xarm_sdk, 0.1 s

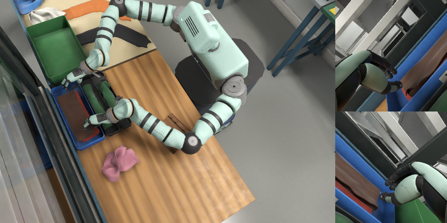R 767 -168 876, 44 0 -90, 90 -1 44, 16, tips 13 25 105, 18 54 105, 4 54 105. L 760 49 876, 45 -8 -89, -88 16 -45, 17, tips 13 -25 104, 17 -54 105, 4 -54 106. Base. Camera 741 506 1938, -27 -31 -91, -87 49 8
right.set_servo_cartesian([767.3, -168.1, 875.7, 154.1, -0.1, 89.7])
right.set_gripper_position(172)
right.move_thumb(12.9, 24.9, 104.6)
right.move_index(17.6, 53.7, 105.4)
right.move_middle(3.7, 54.0, 105.2)
left.set_servo_cartesian([759.7, 48.6, 876.4, -153.0, -0.1, -100.4])
left.set_gripper_position(176)
left.move_thumb(12.8, -24.8, 104.4)
left.move_index(17.5, -53.9, 105.3)
left.move_middle(3.5, -54.2, 105.7)
base.move(0.0, 0.0, 0.0)

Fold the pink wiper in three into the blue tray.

right.set_servo_cartesian([760.5, -168.4, 894.0, 154.1, -0.2, 90.2])
right.set_gripper_position(170)
right.move_thumb(12.8, 25.1, 104.6)
right.move_middle(3.7, 53.8, 105.2)
left.set_servo_cartesian([753.5, 49.8, 892.8, -152.4, -0.2, -99.4])
left.move_thumb(12.8, -24.9, 104.4)
left.move_index(18.1, -54.2, 105.6)
left.move_middle(3.5, -54.1, 105.7)
